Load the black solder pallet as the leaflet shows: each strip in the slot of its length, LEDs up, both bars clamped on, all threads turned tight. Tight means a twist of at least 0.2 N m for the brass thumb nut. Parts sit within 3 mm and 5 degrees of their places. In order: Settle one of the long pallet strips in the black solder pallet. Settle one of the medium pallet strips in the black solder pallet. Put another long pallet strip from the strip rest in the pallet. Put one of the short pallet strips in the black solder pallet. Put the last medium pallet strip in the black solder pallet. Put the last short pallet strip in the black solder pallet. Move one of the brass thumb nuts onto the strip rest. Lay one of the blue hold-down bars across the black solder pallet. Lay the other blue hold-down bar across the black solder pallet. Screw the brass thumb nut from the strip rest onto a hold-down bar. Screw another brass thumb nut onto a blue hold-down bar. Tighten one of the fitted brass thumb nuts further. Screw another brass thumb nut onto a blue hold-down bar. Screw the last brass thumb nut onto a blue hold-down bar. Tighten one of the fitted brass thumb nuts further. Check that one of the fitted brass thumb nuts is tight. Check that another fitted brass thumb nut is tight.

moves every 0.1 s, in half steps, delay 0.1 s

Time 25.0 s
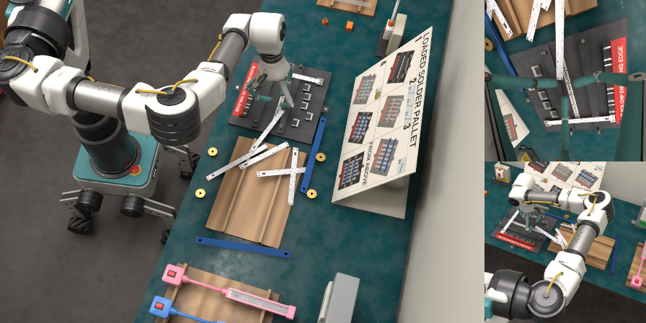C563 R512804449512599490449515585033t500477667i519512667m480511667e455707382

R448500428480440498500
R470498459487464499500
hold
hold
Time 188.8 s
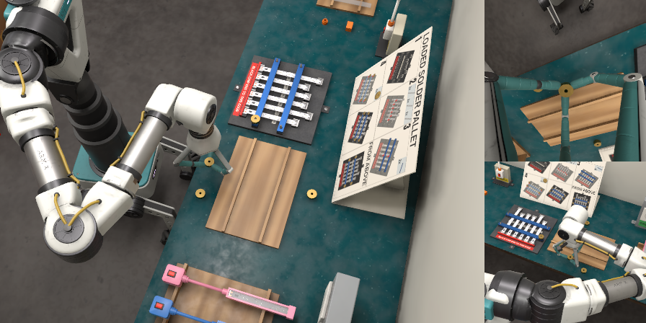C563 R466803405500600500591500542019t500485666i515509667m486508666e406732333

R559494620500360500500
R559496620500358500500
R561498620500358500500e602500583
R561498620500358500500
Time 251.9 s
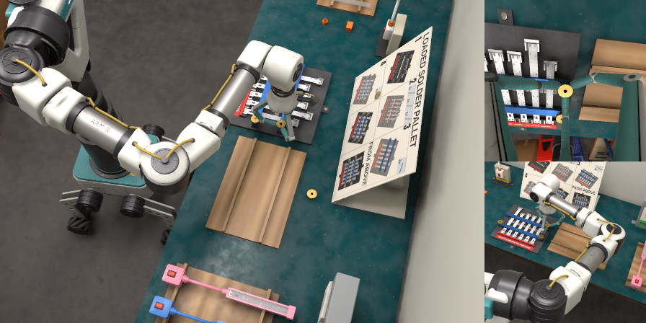C563 R515809434500600500433500426020t500485666i515508666m486508666e448737371

R498500501
R498502501500506500500
R498504501500546500500
R499504503500590500500
R499502503500626500500m509493494
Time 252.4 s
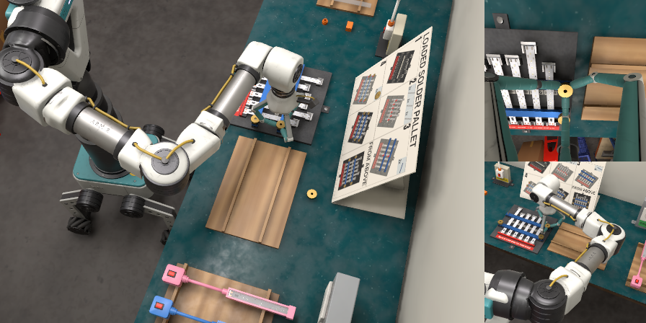C563 R515810434500600500424500435020t500485666i515508666m486509666e448738371

R499502503500642500500e498516505
R499500503498650501500
R499500503498652501500
R499500503500652500500
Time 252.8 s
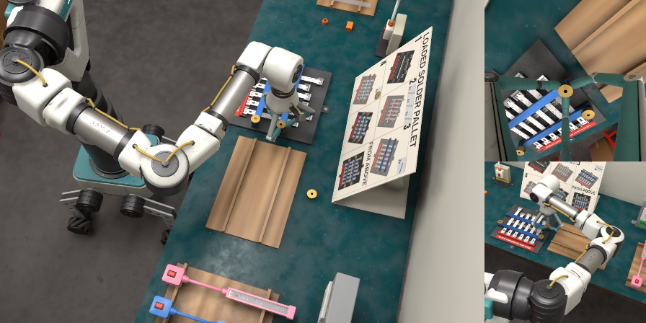C563 R515810434500600500400500505020t500485666i515508666m486509666e447740371

R499500503500652500500
R498500501500654500500
R499500503500654500500i489494494m508492495e498522505
R498500501500654500500
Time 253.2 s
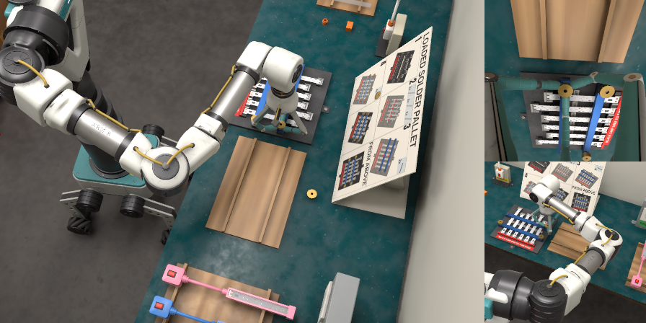C563 R515810434500600500437500577019t500485666i515508666m487509665e447744372

R499500503500654500500
R499500503500652500500
R499500503500652500500
R499500503500652500500
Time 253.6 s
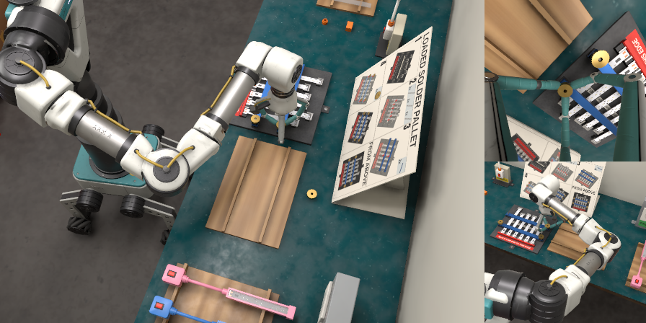C563 R515810434500600500515500599019t500484666i514509666m486508665e446748373

R499500503500654500500e497526512
R499500503500654500500e498520510
R499500503500654500500e498504501
R498500501500654500500i491494495m508493496
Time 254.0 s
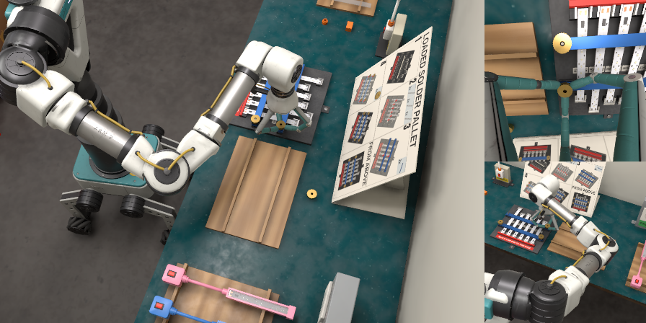C563 R515810434500600500584500555019t500484666i514508666m486508665e446752375

R498500501500654500500e498506501
R499500503500652500500e499498498
R499500503500652500500
R499500503500652500500e498496496
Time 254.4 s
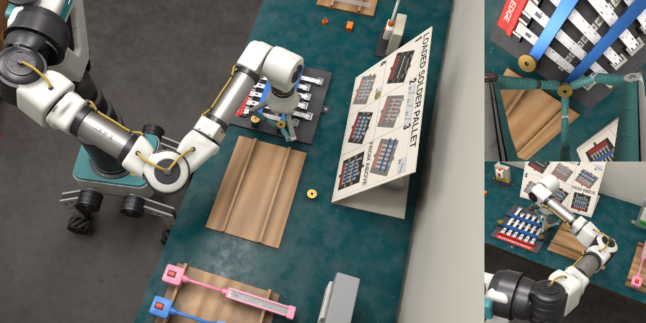C563 R515810434500600500597500474020t500484666i514508666m486508666e446753376

R499500503500654500500e498496496
R499500503500654500500
R499500503500654500500
R499500503500654500500e494526511
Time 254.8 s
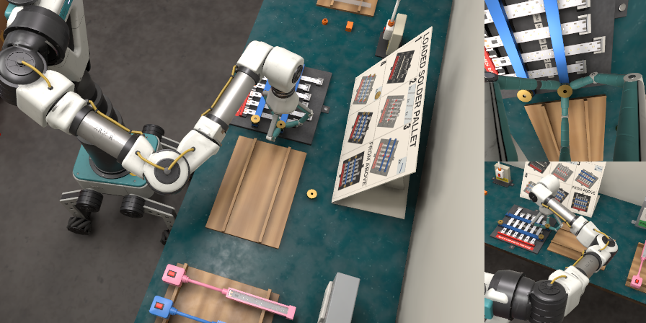C563 R515810434500600500546500411020t500484666i514508666m485508666e446752376

R499500503500646500500
R497500503500606500500
hold
R497500503497526499500
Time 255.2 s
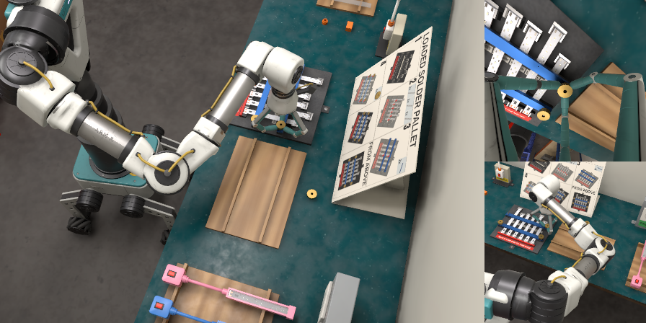C563 R515810434500600501476501403020t500484666i514508666m485508666e445757377

hold
hold
R499500503500500500500
Rt500506497i493495497m507495496
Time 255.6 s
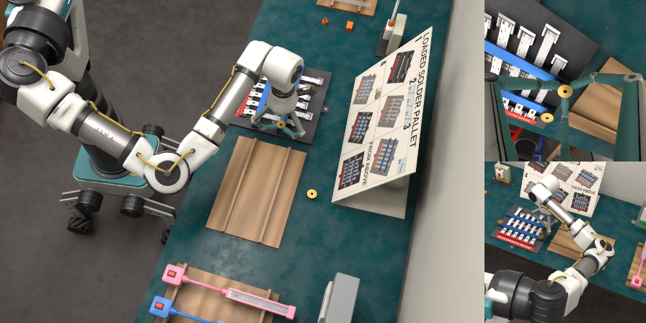C563 R515810434500600500469500405020t500484666i514508666m486508666e445757378

R499500503500496500500t500502499i497498499m503498499
R497500503500484500500t500499500i500501500m500500501
R497498503500442500500t500499500i501501500m499500500
R499496503498396501500t500498500i501500500m499500500e505472485
